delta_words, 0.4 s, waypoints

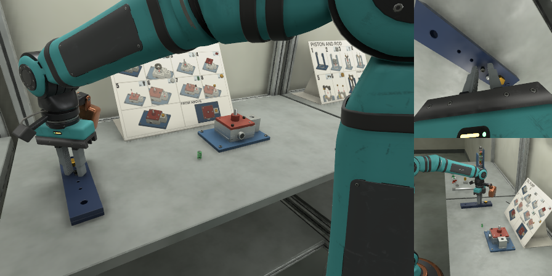R -296 340 493, 0 100 1, -99 0 12, 22. Camera 375, 2 45 89, 100 -3 0

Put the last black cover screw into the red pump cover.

R down 1 ccw 1 close 22
